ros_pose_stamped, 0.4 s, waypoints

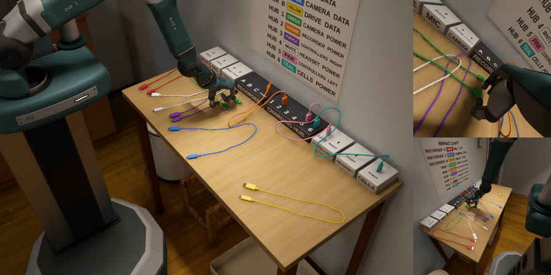R 140 561 21, 3 0 -100, 13 99 1, 13, tips 17 27 106, 18 67 108, 6 44 74. Base. Camera 1039 -73 897, -62 39 -68, 56 82 -5
pose: {position: {x: 0.1399, y: 0.5605, z: 0.0206}, orientation: {x: 0.063, y: 0.998, z: 0.002, w: 0.015}}
gripper: {position: 0.0132}
thumb: {thumb_x: 0.0174, thumb_y: 0.0270, thumb_z: 0.1064}
index: {index_x: 0.0175, index_y: 0.0667, index_z: 0.1076}
middle: {middle_x: 0.0061, middle_y: 0.0437, middle_z: 0.0738}
base: {forward: 0.0000, left: 0.0000, turn_left: 0.000}

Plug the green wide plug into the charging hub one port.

pose: {position: {x: 0.1424, y: 0.5728, z: -0.0027}, orientation: {x: 0.067, y: 0.998, z: -0.001, w: 0.010}}
gripper: {position: 0.0134}
thumb: {thumb_x: 0.0175, thumb_y: 0.0271, thumb_z: 0.1064}
index: {index_x: 0.0172, index_y: 0.0672, index_z: 0.1083}
middle: {middle_x: 0.0061, middle_y: 0.0440, middle_z: 0.0736}
base: {forward: 0.0002, left: 0.0000, turn_left: 0.000}
